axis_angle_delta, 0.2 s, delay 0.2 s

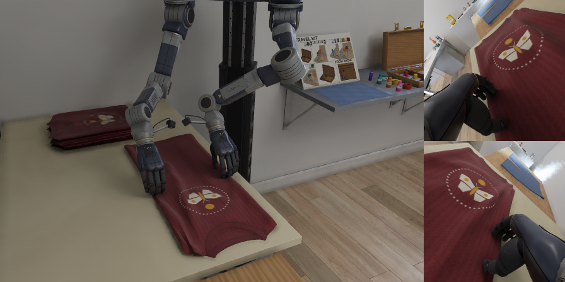R 628 -110 817, 1 0 -100, 77 64 1, 55, tips 15 12 124, 21 81 125, 4 81 125, -13 81 122, -28 84 109. L 483 66 817, 2 2 -100, -76 -65 -2, 54, tips 15 -12 124, 21 -81 125, 4 -82 125, -13 -82 122, -28 -84 109. Base. Camera 1591 337 1505, -86 -23 -45, -26 96 0

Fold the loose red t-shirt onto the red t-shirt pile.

right position: 0.0 0.0 -0.3; rotation: 0.01 0.27 0.96 0.5; gripper: 4.7; thumb: 0.1 0.6 0.0; index: 0.0 -0.5 0.0; middle: 0.0 -0.4 0.0; ring: 0.0 -0.5 0.0; little: 0.0 -0.6 0.0
left position: 0.0 0.1 -0.3; rotation: 0.26 0.95 0.17 0.1; gripper: 4.7; thumb: 0.0 -0.5 0.1; index: 0.0 0.5 0.1; middle: 0.0 0.5 0.0; ring: 0.0 0.5 -0.1; little: 0.0 0.5 0.0
base: 0.0 0.0 0.0
